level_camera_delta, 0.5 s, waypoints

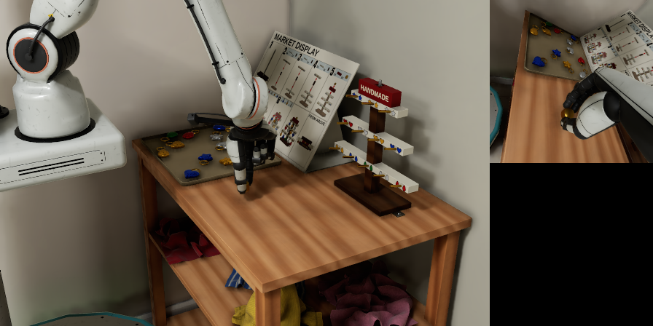R -13 671 1356, 0 100 0, 9 0 100, 20, tips 22 45 177, 34 86 178, 9 87 178, -14 58 81, -31 59 73. Camera 726, -1 42 91, 100 1 0

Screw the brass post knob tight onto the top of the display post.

R567389511500498500484t502518495i499491497m499491496r499503498l500500499
